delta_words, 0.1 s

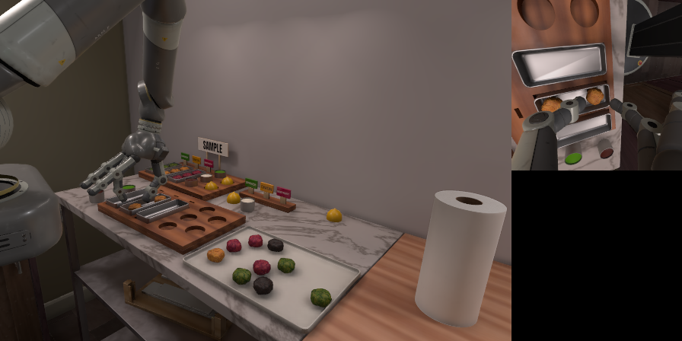R -317 326 846, -20 96 -18, -71 -27 -65, 42, tips 0 -31 176, 30 124 157, 0 34 179, -30 124 157. Base. Camera 392, 1 28 96, 100 -3 0

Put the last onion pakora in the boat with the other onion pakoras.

R right 19 up 27 near 16 cw 2 tipright 1t500498500i500499500m500498499r500500500 B500500500
